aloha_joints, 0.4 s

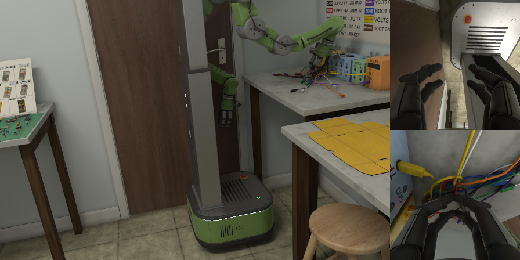R joints -7 14 32 60 149 144 -64, 524 -33 899, -17 40 -90, -92 -38 0, 0, tips 18 -9 146, 18 2 144, -18 4 147, -18 -5 147. L joints -9 -46 11 89 159 80 -105, 56 192 600, -25 0 -97, 0 -100 0, 50, tips 18 33 146, 18 -33 146, -18 -33 146, -18 33 146. Torso joints 744. Base. Camera -407 -1714 1305, 14 93 -35, 98 -19 -10
[-0.155, -0.794, 0.186, 1.545, 2.783, 1.401, -1.833, 0.40, 0.018, 0.033, 0.146, 0.018, -0.033, 0.146, -0.018, -0.033, 0.146, -0.018, 0.033, 0.146, -0.130, 0.240, 0.563, 1.050, 2.609, 2.519, -1.113, 0.00, 0.018, -0.009, 0.146, 0.018, 0.002, 0.144, -0.018, 0.004, 0.147, -0.018, -0.005, 0.147, 0.744, 0.000, 0.000, 0.000]

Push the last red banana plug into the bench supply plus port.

[-0.152, -0.794, 0.186, 1.545, 2.783, 1.401, -1.836, 0.40, 0.018, 0.033, 0.146, 0.018, -0.033, 0.147, -0.018, -0.033, 0.147, -0.018, 0.033, 0.147, -0.144, 0.246, 0.548, 1.062, 2.628, 2.497, -1.059, 0.00, 0.019, 0.019, 0.129, 0.018, -0.033, 0.118, -0.018, -0.037, 0.115, -0.018, 0.035, 0.115, 0.744, 0.000, 0.000, 0.000]
